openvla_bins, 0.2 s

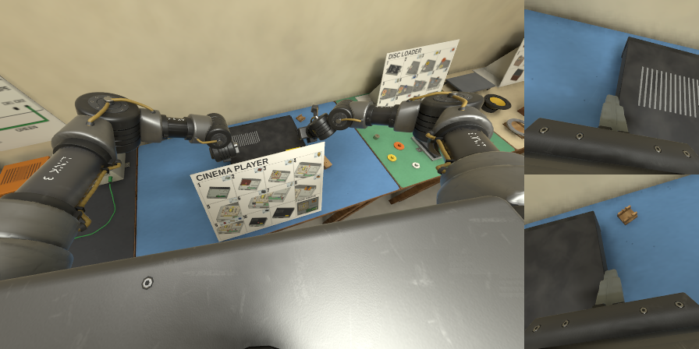R 190 -189 830, -14 -9 99, 97 -24 11, 0. L -162 -103 784, -16 -9 98, 96 -23 14, 0. Base. Camera 701, 0 -48 -88

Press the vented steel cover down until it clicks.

128 130 131 128 128 128 0 128 130 131 128 128 128 0 128 128 128
